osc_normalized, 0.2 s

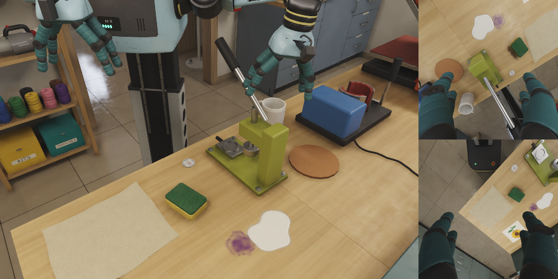R 472 52 388, 0 0 -100, 0 100 0, 112, tips 19 -66 131, 19 66 131, -19 66 131, -19 -66 131. L 372 437 304, 3 -15 -99, 22 -96 15, 112, tips 19 66 131, 19 -66 131, -19 -66 131, -19 66 131. Camera 971 366 620, -78 -11 -62, -13 99 -1

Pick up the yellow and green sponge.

[0.000, 0.000, 0.000, 0.000, 0.000, 0.000, -1.00, 0.000, 0.000, 0.000, 0.000, 0.000, 0.000, 0.000, 0.000, 0.000, 0.000, 0.000, 0.000, 0.109, -0.149, -0.142, -0.108, 0.046, 0.133, -1.00, 0.000, 0.000, 0.000, 0.000, 0.000, 0.000, 0.000, 0.000, 0.000, 0.000, 0.000, 0.000]
